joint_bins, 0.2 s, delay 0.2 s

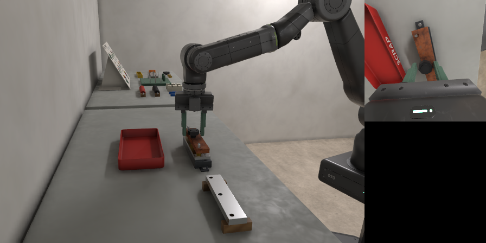R joints 18 47 59 0 74 -80, 626 -248 80, -1 0 -100, -89 46 1, 43. Torso joints 346. Base. Camera 1056 480 391, -45 -84 -31, -88 47 2

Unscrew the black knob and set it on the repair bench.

128 128 128 128 128 209 101 128 128 128 128
